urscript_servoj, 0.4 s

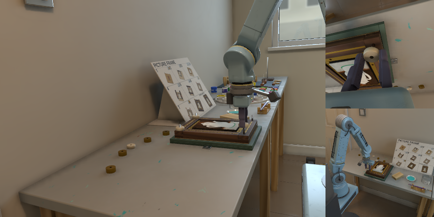R joints 32 12 11 140 -14 33 -23, 345 -112 79, 0 -1 -100, 1 100 -1, 28. Torso joints 397. Base. Camera 203 691 304, 44 -87 -20, -90 -43 -7
servoj([0.5509, 0.2032, 0.1993, 2.4487, -0.2405, 0.5693, -0.4034])
rq_move(156)
set_torso([0.397])
set_base([0.000, 0.000, 0.0000])

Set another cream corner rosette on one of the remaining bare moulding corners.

servoj([0.5341, 0.2465, 0.1850, 2.4692, -0.2476, 0.4966, -0.3580])
rq_move(255)
